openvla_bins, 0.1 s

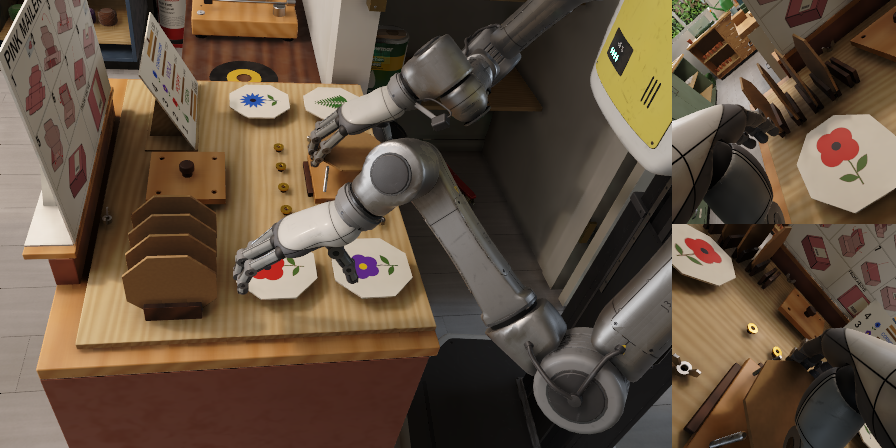R 30 -118 1079, -15 59 79, -98 1 -20, 104, tips 8 -17 129, 25 120 131, 7 118 132, -11 119 129. L -54 74 849, -11 72 69, 98 -1 17, 104, tips 7 26 126, 25 -127 126, 7 -128 125, -11 -129 122. Base. Camera 735, 11 -72 -69

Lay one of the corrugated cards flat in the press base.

127 134 134 128 128 128 255 128 128 128 128 128 128 128 128 128 128 128 128 128 128 128 128 128 128 255 128 128 128 128 128 128 128 128 128 128 128 128 128 128 128
